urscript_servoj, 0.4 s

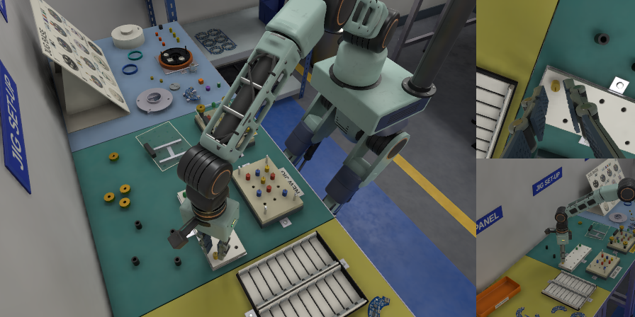R joints -21 55 0 68 0 57 -14, 613 228 66, 0 0 -100, 58 -82 0, 25. Torso joints 352. Base. Camera 724 527 756, -32 -56 -77, -87 49 0
servoj([-0.3678, 0.9539, 0.0084, 1.1917, -0.0049, 0.9949, -0.2375])
rq_move(210)
set_torso([0.352])
set_base([0.000, 0.000, 0.0000])

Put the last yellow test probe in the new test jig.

servoj([-0.3679, 0.9848, 0.0091, 1.1959, -0.0060, 0.9598, -0.2365])
set_base([0.000, 0.000, 0.0001])
